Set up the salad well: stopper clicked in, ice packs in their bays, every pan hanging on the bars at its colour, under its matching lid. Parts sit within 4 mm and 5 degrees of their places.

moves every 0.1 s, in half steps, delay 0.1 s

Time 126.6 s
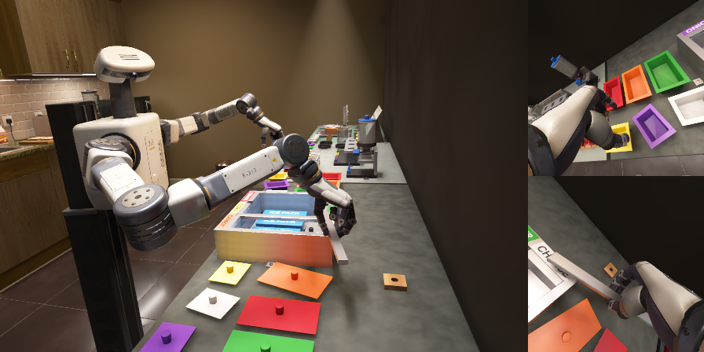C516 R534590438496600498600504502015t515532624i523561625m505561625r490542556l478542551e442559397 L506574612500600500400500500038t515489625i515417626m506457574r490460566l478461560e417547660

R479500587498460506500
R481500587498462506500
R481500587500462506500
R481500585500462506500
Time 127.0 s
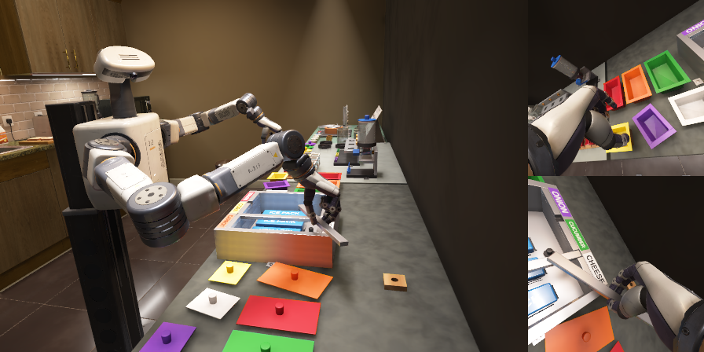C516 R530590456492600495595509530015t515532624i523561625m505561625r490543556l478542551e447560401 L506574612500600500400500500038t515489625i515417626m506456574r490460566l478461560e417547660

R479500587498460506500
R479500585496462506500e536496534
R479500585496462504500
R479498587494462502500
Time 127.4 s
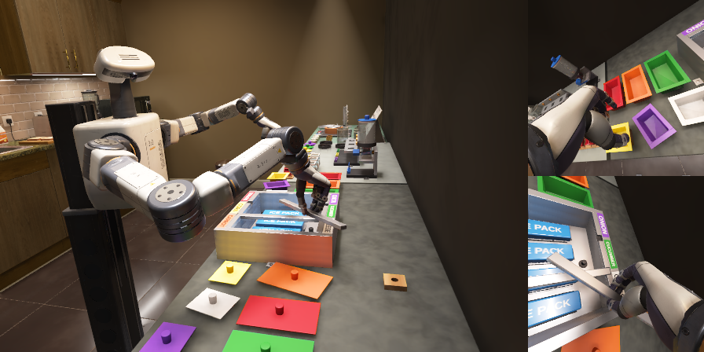C516 R525591474490599491582513555015t515532624i523561625m505561625r490543556l478542551e454560408 L506574612500600500400500500038t515489625i515417626m506456574r490460566l478461560e417547660

R479498587494462502500
R479500585496462504500
R477502587496460504500
R477500587496460504500
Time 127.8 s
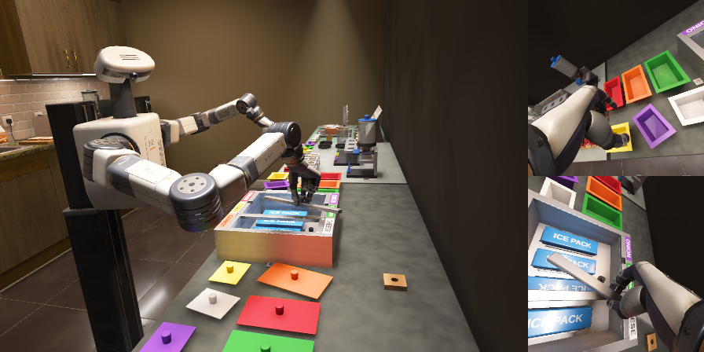C516 R521591489491598485567517573015t515532624i523561625m505561625r490543556l478542551e462560418 L506574612500600500400500500038t515489625i515417626m506457574r490460566l478461560e417547660

R479498587494462504500t501522492
R479498587494462502500e536492566
R478506583496464502500e532492564
R484520565498472502500
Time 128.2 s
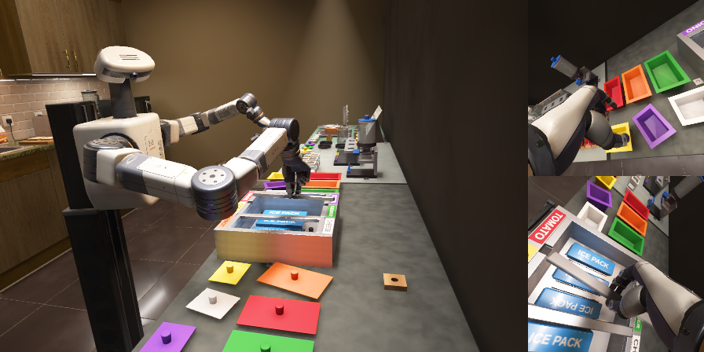C516 R516591510494597478539522589015t515532624i523561625m505561625r490543556l478542551e470560431 L506574612500600500400500500038t515489625i515417626m506456574r490460566l478461560e417547660

R488530545498480502500
R495522520
hold
hold
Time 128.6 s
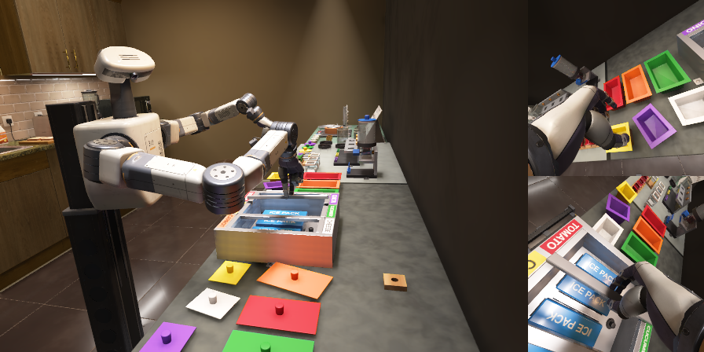C516 R513595520496597476525525594015t515532624i523561625m505561625r490543556l478542551e472561439 L506574612500600500400500500038t515489625i515417626m506456574r490460566l478461560e417547660

hold
R498506502
R498514502498500498500
R498518502
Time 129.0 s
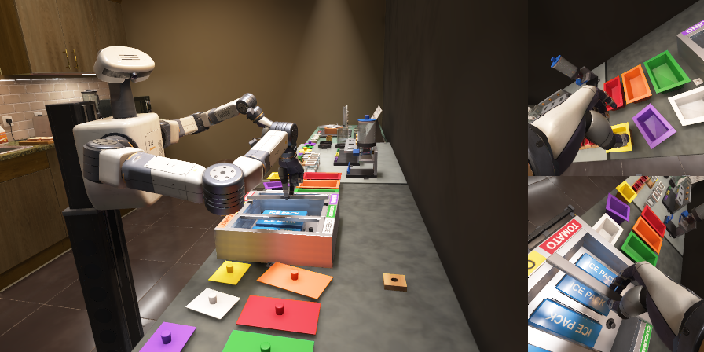C516 R513596520496597476525524594015t515532624i523561625m505561625r490543556l478542551e472561439 L506574612500600500400500500038t515489625i515417626m506456574r490460566l478461560e417547660

R498514502
R496508502
R492504502500500502500
R494506500502500506500
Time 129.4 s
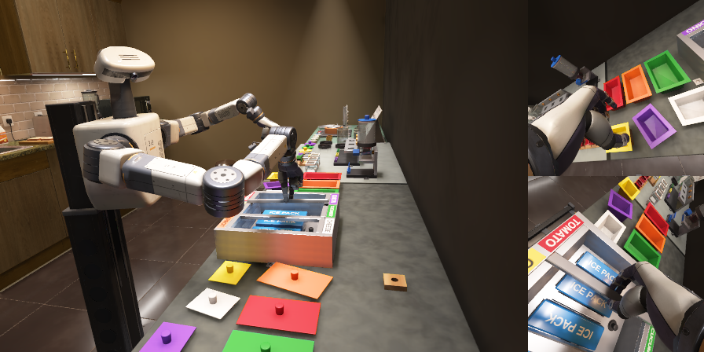C516 R513599520497597475525525593015t515532624i523561625m505561625r490543556l478542551e472563439 L506574612500600500400500500038t515489625i515417626m506456574r490460566l478461560e417547660

R498508500502500508500
R502508506
R503504510502500500500
R502504504512500495500
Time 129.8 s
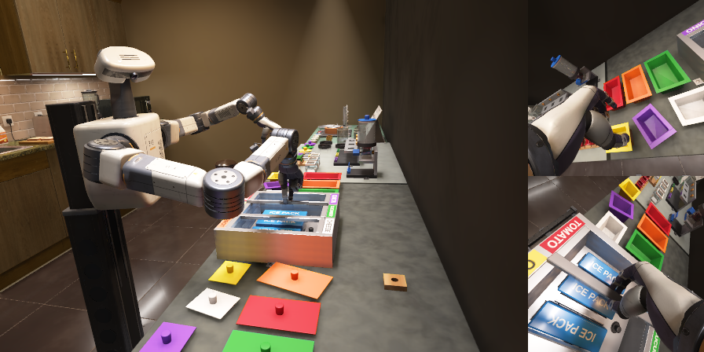C516 R512600521493597476524525594015t514532624i523561625m505561625r490543556l478542551e472564440 L506574612500600500400500500038t515489625i515417626m506456574r490460566l478461560e417547660

R500504496526500493500
R500506492532500490500
R498506492532500490500
R498502494520500495500
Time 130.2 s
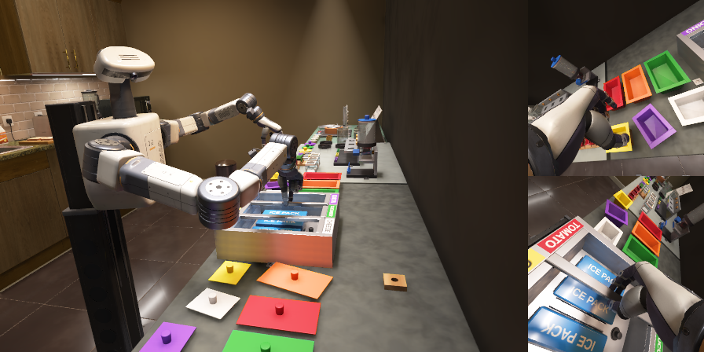C516 R512602521498599490525510596015t514531624i523560625m505560625r490543556l478542551e468569434 L506574612500600500400500500038t515489625i515417626m506457574r490460566l478461560e417547660

hold
hold
hold
R500500500t501512497i500495499m500495498
